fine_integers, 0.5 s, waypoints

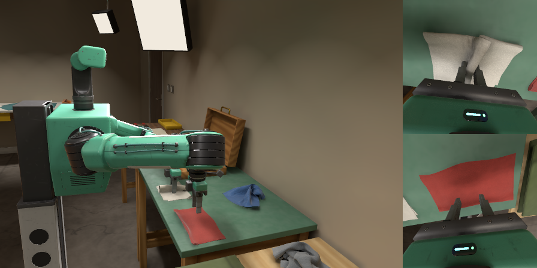R 470 -154 77, 0 0 -100, 3 -100 0, 44. L 441 166 14, -1 0 -100, 6 -100 0, 18. Base. Camera 150 -1209 648, 29 93 -24, 96 -29 3
46966,-15359,7710,31375,493,8,4425,44094,16599,1395,31392,1011,-95,1799,0,0,0

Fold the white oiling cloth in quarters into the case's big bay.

46987,-15340,7696,31372,492,4,4425,44062,16611,1121,31387,1009,-73,810,9,4,-2
